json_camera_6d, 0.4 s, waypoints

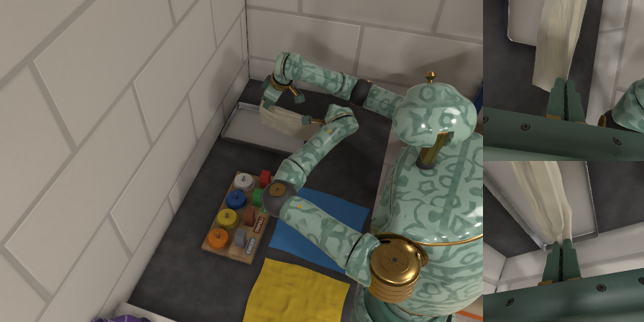R 87 -193 1486, -27 44 86, -47 72 -52, 2. L 267 -119 1413, -5 -7 100, 34 -94 -5, 2. Base. Camera 1987, -5 -64 -77
{"right": {"position": [0.087, -0.193, 1.486], "rotation": [0.841, 0.540, -0.017, -0.470, 0.716, -0.516], "gripper": 0.002}, "left": {"position": [0.267, -0.119, 1.413], "rotation": [-0.939, -0.337, -0.067, 0.341, -0.939, -0.051], "gripper": 0.002}, "base": [0.000, 0.000, 0.000]}

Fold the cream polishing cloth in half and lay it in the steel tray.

{"right": {"position": [0.087, -0.193, 1.486], "rotation": [0.841, 0.541, -0.014, -0.470, 0.716, -0.515], "gripper": 0.000}, "left": {"position": [0.267, -0.119, 1.412], "rotation": [-0.939, -0.338, -0.065, 0.341, -0.939, -0.053], "gripper": 0.000}, "base": [0.000, 0.000, -0.081]}
